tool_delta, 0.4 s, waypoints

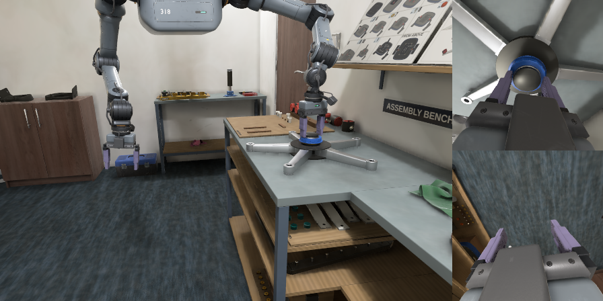R -404 373 1021, -10 99 -7, -99 -10 -11, 94. L 318 279 1074, 0 100 0, 95 0 31, 62. Base. Camera 363, -1 30 95, 100 3 0

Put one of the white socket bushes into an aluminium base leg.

R500499500 L506503471500500500508 B500500500
